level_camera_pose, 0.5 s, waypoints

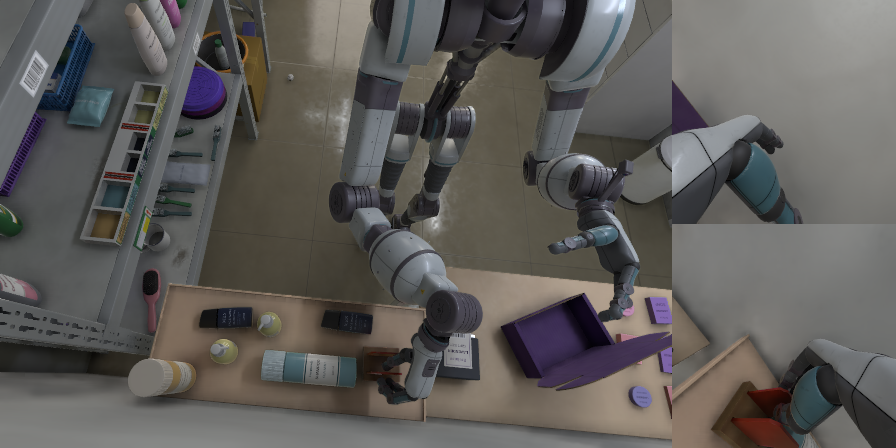R 178 961 4, -50 87 1, -4 -1 -100, 13, tips 21 41 153, 30 74 154, 6 75 155. L 493 669 165, -81 -15 -57, -58 -4 82, 119, tips 21 13 152, 30 -130 154, 6 -130 154. Base. Camera 1045, 5 93 36, 100 -6 0
R545740251450587501496499400013t500500500i500500500m500500500 L623667291419485443442496582119t500500500i500500500m500500500 B500500500

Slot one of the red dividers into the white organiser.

R545740251450587501496499400002t500505500i500494500m500492499
